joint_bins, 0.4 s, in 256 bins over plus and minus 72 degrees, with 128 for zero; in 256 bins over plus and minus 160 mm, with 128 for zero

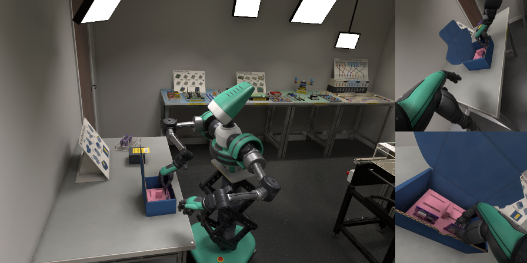R joints 99 12 -96 105 50 -96 108, 474 63 921, 6 1 -100, 96 -26 6, 0, tips 15 39 124, 25 53 126, 6 55 125, -10 43 56, -22 42 51. L joints 57 77 -29 73 121 -87 -65, 491 458 1023, 9 -18 -98, -48 85 -20, 96, tips 15 12 123, 23 -106 124, 6 -106 125, -10 -40 66, -21 -39 60. Torso joints 227. Base. Camera 935 1327 1845, -42 -82 -40, -90 43 7

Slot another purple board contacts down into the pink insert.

128 128 128 128 128 128 128 54 128 120 129 127 136 128 128 135 128 128 127 132 128 127 132 128 128 128 128 128 128 128 255 128 128 128 128 128 128 128 128 128 128 128 128 128 128 128 128 128 128 128
